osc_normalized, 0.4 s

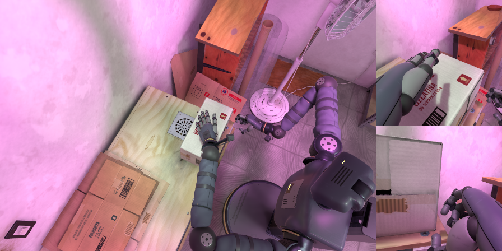R 437 -292 852, 66 36 -66, 74 -46 49, 20, tips 17 22 106, 17 72 107, 6 43 74, -10 40 66, -22 39 60. L 513 -139 1043, -25 -50 -83, -82 56 -9, 30, tips 55 -104 75, 26 -144 97, 5 -153 102, -18 -145 98, -40 -123 85. Base. Camera 438 310 2161, 17 -34 -93, -89 -45 0

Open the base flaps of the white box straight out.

[0.030, 0.021, 0.013, -0.313, -0.398, -0.055, 0.62, 0.000, -0.009, 0.006, -0.006, 0.015, 0.012, 0.002, 0.000, 0.006, 0.000, 0.000, 0.000, -0.001, 0.000, 0.007, 0.065, -0.207, -0.140, 0.015, -0.336, -0.290, 0.39, 0.000, 0.000, 0.000, 0.000, 0.000, 0.000, 0.000, 0.000, 0.000, 0.000, 0.000, 0.000, 0.000, 0.000, 0.000, 0.000, 0.000, 0.000]
